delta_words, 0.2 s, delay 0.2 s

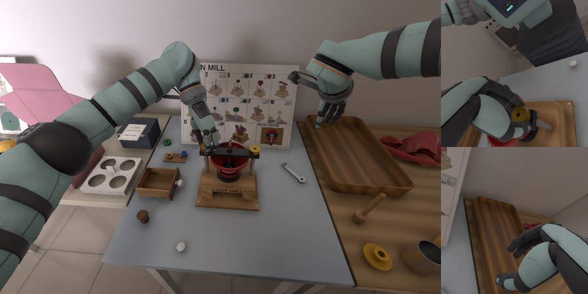R 283 300 417, 0 100 0, 85 0 53, 34, tips 13 16 104, 20 63 105, 5 63 105. L -40 328 355, 0 100 0, -62 0 78, 21, tips 13 -22 105, 20 -55 105, 5 -56 105. Base. Camera 502, 0 68 73, 100 0 0

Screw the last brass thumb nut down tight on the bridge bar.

R right 0t500501500i499499500m500500500 L down 1 near 1 ccw 28 tipleft 1 open 3t500502500i500498500m500498500
